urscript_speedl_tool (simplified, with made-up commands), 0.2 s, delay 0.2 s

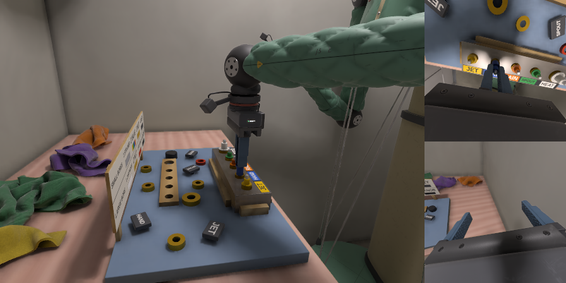R 115 22 1061, -91 37 18, 5 -34 94, 110. L 70 215 521, 0 100 0, -17 0 99, 12. Camera 322, 0 31 95, 100 -1 0

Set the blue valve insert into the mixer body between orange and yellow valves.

right: speedl(in_tool([0.000, 0.000, 0.000, 0.00, 0.00, 0.00]), a=5)
right: rq_move(0)
left: speedl(in_tool([0.000, 0.000, 0.038, 0.00, 0.00, 0.00]), a=5)
left: rq_move(235)
